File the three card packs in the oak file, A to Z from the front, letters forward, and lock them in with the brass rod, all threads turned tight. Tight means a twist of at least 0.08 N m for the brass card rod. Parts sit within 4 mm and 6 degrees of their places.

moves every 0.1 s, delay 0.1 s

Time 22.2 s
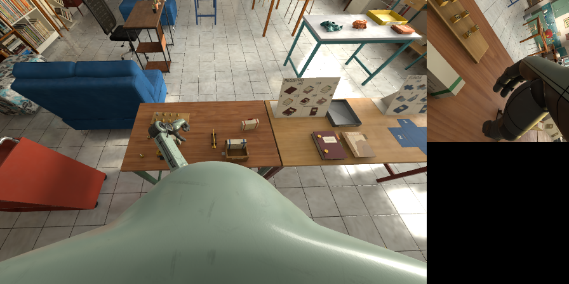C561 R448701376544590495509501600060t519516648i530595650m508596650r487548579e475656279

R461504504499501491500
R465505504500501493500
R467505504500500494500
R468505504499500495500
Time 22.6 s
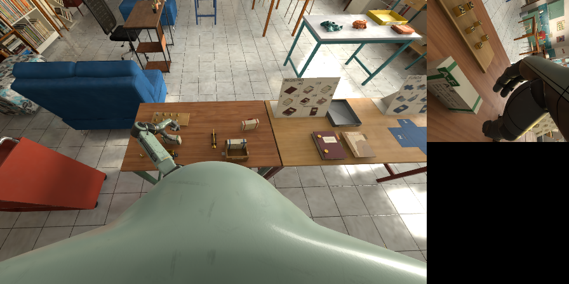C561 R432703377555583494511500599060t519516648i530595650m508596650r487548579e460646288

R470505504500500497500
R478504503500500499500
R490502501
hold
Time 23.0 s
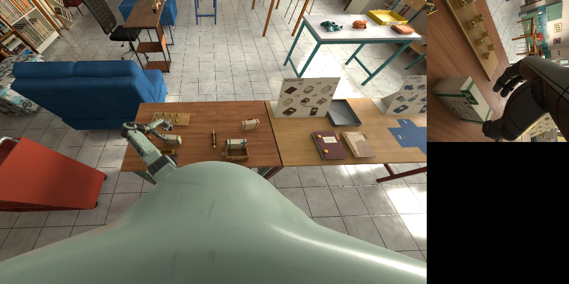C561 R423704378559581493511500599060t519516648i530595650m508596650r487548579e450638293

hold
hold
hold
R499514500t500504500i501496500m500496500
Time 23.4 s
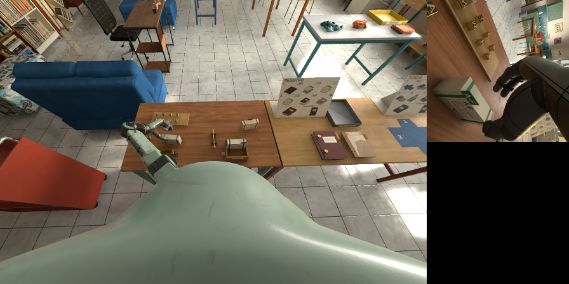C561 R423704378558581493511500599060t519516648i530595650m508596650r487548579e450638293

R499526500500500499500t500507500i501493500m500493500
R499528500t500510500i500490500m500490500
R498524501501499500500t500511500i500490500m500489500
R499515500t500510500i500494500m500489500
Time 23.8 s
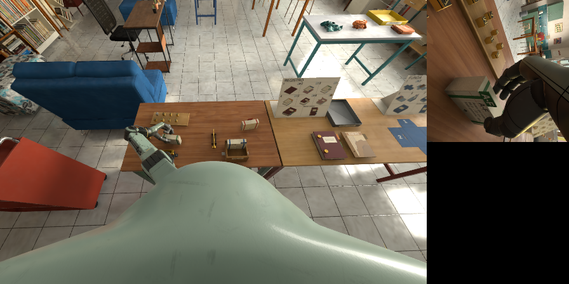C561 R422716378559580494511500599039t519526649i531585650m508585650r487548579e445631297

R500505500t500508500i500494500m500494500
R500501500500500501500t500498500i500498500m500498500
Rt501508498i499494498m499494497r500500499
Rt502521494i498489497m499488495r500500497
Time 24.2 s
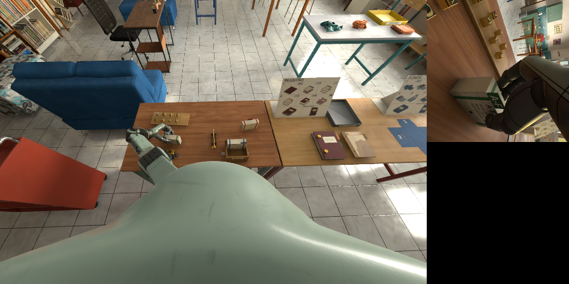C561 R422717379559581494511500599034t519529649i531582650m508582651r487548579e444630298

Rt503531490i498485496m499485494r500500496
R500500499
R500499499t504530490i499484495m499484494r500500497
R500498500r500500497
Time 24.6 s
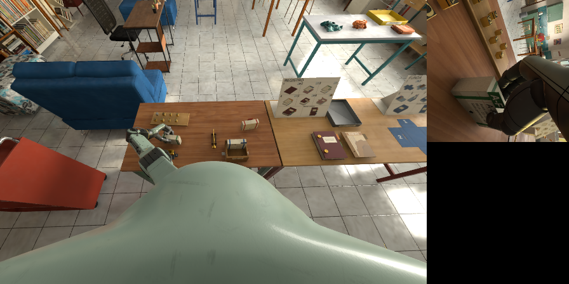C561 R422717378559581494511500599029t519532648i531580650m508580650r487548575e445631297

R500497500r500500497
R500493500r500501497
R500489500t503529491i498485496r500501497
R500482500t503528491m500485495r500501497
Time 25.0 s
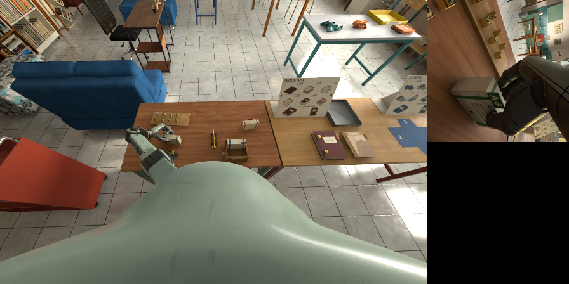C561 R422715378559581494510500599029t520531648i531580650m508580650r487549571e447634296

R500475500t502527492i498486496m500486495r500501497
R500471500t502526492r500501498
R500473500t502524493i498487497m499487495r500502499
R500483500t502523493m499488495
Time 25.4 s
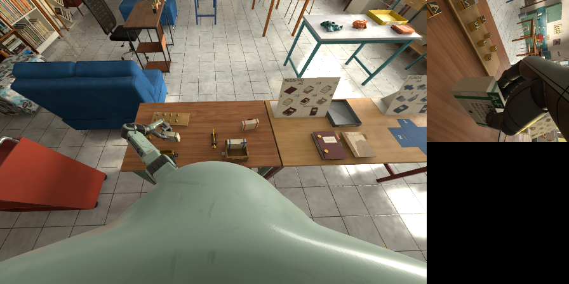C561 R422703378558581494510500599030t520531648i531580650m508580650r487551568e450638292

Ri498488497
Rt501522494m499488496
R500499500
hold
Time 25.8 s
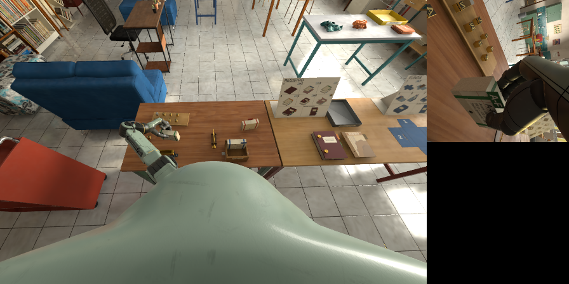C561 R422702378559581494510500599030t520531648i530580650m508580650r487552568e450638292

R502499499
R513496496
R526493493t501522494i499489497m500489496
R534492491500499500500
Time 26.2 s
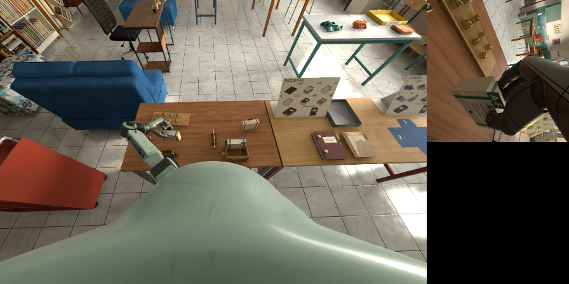C561 R428701377559581494510500599030t520531648i530580650m508580650r487552568e456644289

R538490490
R541489489500499500500
R543488488500498499500
R547487487499498499500
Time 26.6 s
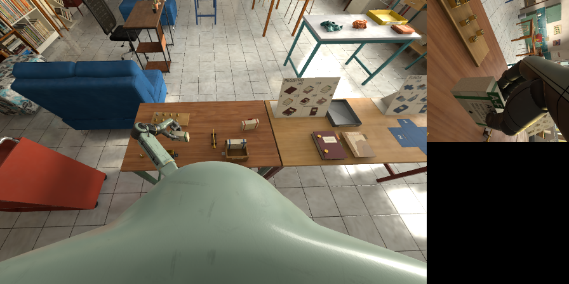C561 R446696372558581496507500600030t520531648i531580650m508580650r487552568e470654279

R552486486499498499500
R557486484500498499500
R560486483500498499500
R561486483500498499500
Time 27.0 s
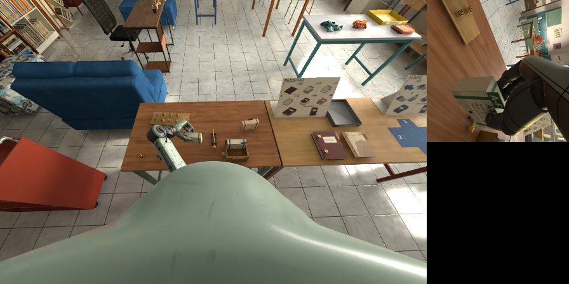C561 R470690366558581498504500600030t520531648i531580650m508580650r487552568e485662267

R561487483500498499500
R561490483499497499500
R561493483499497499500
R561495483500498499500
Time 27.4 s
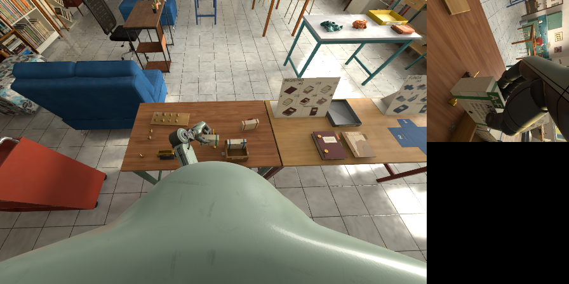C561 R494686359558582500499501600030t520531648i531580650m508580650r487552568e495664256

R560498483500498499500
R556502484500498499500
R552506486500498499500
R549509487
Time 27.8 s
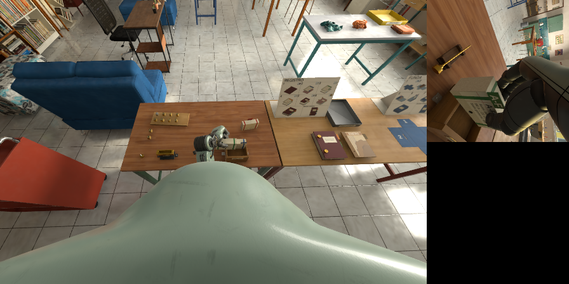C561 R523687352558582502495501600030t519531648i531580650m508580650r487552568e500665240

R547512487
R534511490
R515505496
hold
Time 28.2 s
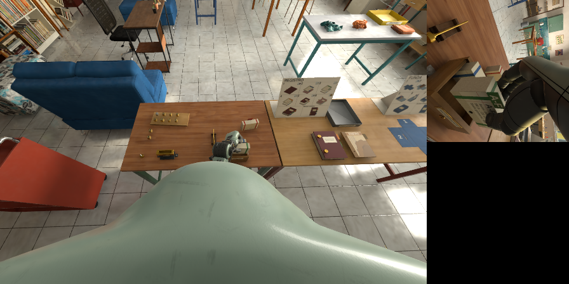C561 R538691348558582502495501600030t519531648i531580650m508580650r487552568e498665235

hold
hold
R500500500
R501501500500499501500
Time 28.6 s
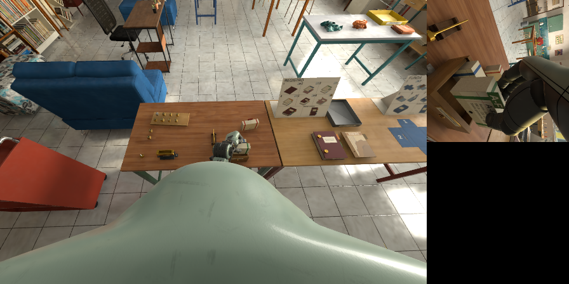C561 R538691348558581502495501600030t519531648i531580650m508580650r487552568e499665235

R502507500500499506500
R503513500500499510500
R503514500500499507500
R503513500
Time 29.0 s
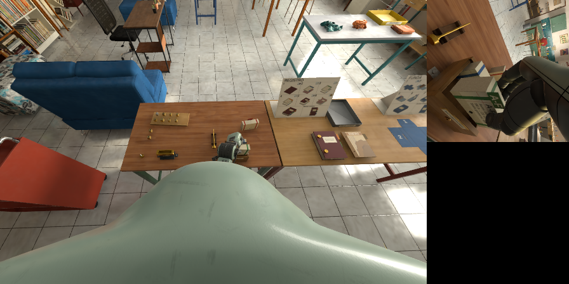C561 R538696348550587503494501600030t519531648i531580650m508580650r487552568e498665235

R503510500
R504508500
R502508500
R499510500501500499500t500522494
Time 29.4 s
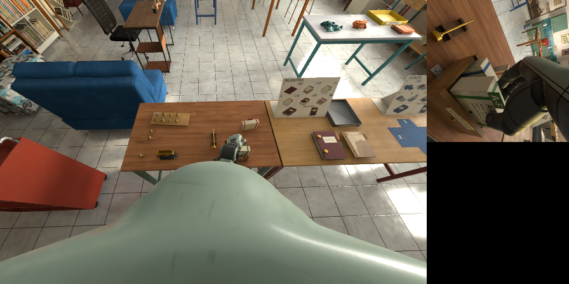C561 R540700348550587503493500600030t520531648i531580650m508580650r487552568e498665235

R496512499501500495500
R493515498500500491500
R494514497500500492500
R496512496501500496500
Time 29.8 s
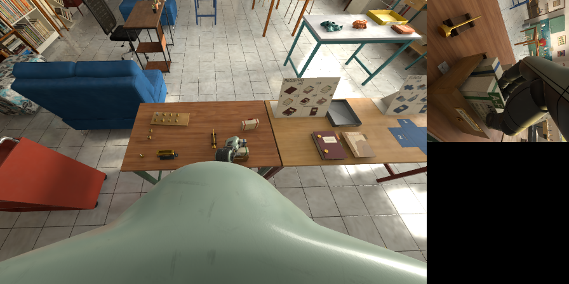C561 R538706347558581503494501600030t519531648i531580650m508580650r487552568e498664231

R498507497
R500504498500500499500
R500501499
hold
